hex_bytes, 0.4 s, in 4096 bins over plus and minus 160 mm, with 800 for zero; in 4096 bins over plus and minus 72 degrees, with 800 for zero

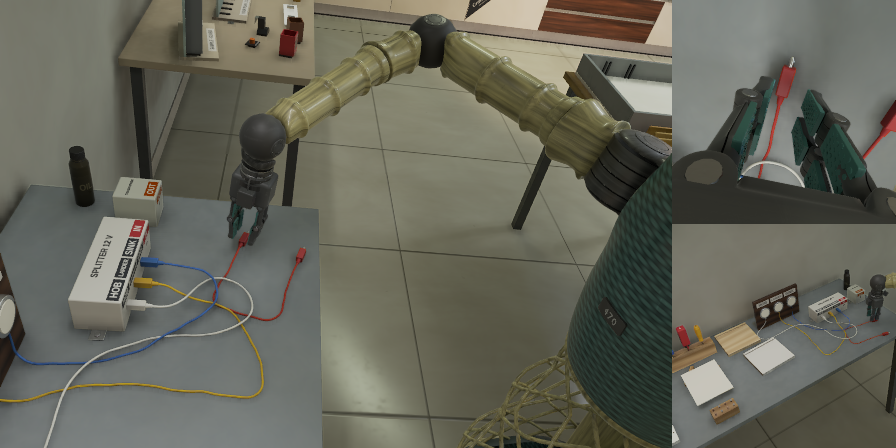R -82 812 946, -10 99 1, 96 10 -26, 30. Camera 866, 9 63 77, 99 -13 0

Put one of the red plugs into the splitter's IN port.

8057C597877780D7F1BBC
